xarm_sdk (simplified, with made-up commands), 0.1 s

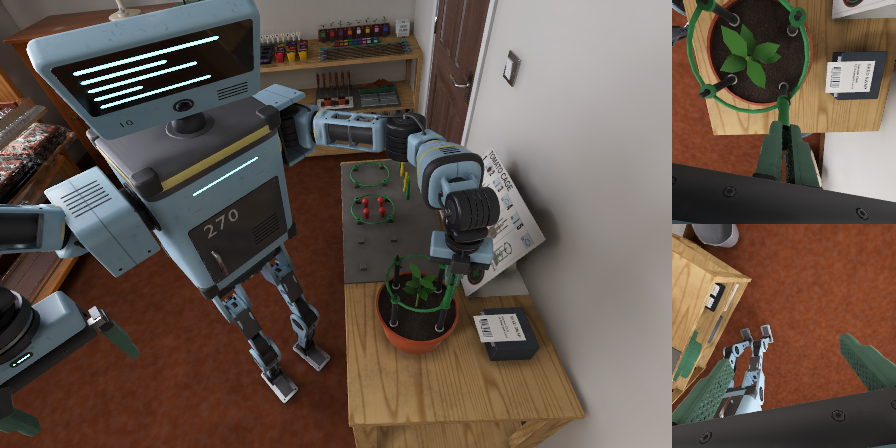R 374 -376 558, 3 0 -100, 0 -100 0, 110. L 570 204 336, 0 0 -100, 86 50 0, 6. Base. Camera 730 -242 973, -53 45 -72, 71 70 -9
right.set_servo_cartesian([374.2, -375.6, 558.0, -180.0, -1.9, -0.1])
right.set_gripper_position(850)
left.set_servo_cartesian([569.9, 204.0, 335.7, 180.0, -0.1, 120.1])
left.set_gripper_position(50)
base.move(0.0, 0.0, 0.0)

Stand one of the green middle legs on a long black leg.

right.set_servo_cartesian([374.5, -375.6, 558.5, -180.0, -1.9, -0.1])
left.set_servo_cartesian([570.0, 204.0, 334.7, 179.9, -0.2, 120.1])
left.set_gripper_position(173)
